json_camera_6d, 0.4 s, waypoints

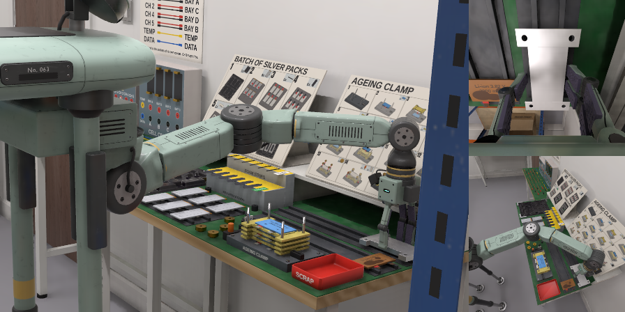R 366 190 1785, -4 97 23, 79 -11 60, 62. Base. Camera 1424, 4 -97 -23
{"arm": {"position": [0.366, 0.190, 1.785], "rotation": [-0.611, -0.206, 0.765, 0.791, -0.110, 0.602], "gripper": 0.062}, "base": [0.000, 0.000, 0.000]}

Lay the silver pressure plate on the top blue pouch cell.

{"arm": {"position": [0.366, 0.196, 1.786], "rotation": [-0.611, -0.205, 0.765, 0.791, -0.112, 0.602], "gripper": 0.062}, "base": [0.000, 0.000, 0.000]}
